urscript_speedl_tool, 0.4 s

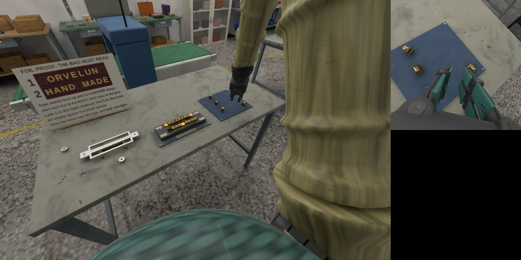R 229 449 701, 17 87 46, 93 1 -36, 25. Base. Camera 542, 0 72 70, 100 0 0

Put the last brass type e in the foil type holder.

speedl(in_tool([0.099, 0.110, 0.092, -0.56, 0.00, 0.96]), a=5)
rq_move(198)
set_base([0.000, 0.000, 0.000])
